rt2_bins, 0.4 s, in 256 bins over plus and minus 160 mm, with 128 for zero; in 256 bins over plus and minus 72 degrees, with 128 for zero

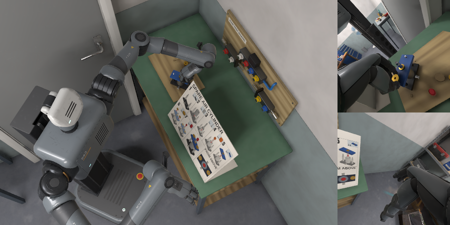R 505 1 296, 0 0 -100, 100 0 0, 96, tips 17 -13 122, 29 106 124, 6 107 125, -18 107 121. L 281 597 109, 1 0 -100, 65 76 1, 17, tips 17 -31 123, 25 -66 125, 6 -63 124, -13 -42 57. Camera 621 -265 1745, -20 35 -91, 91 41 -4

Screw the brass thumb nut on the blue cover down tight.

0 128 128 128 128 128 128 0 128 128 128 128 128 128 128 128 128 128 128 128 127 129 130 127 128 138 196 128 136 129 128 123 128 128 124 128 128 129 129
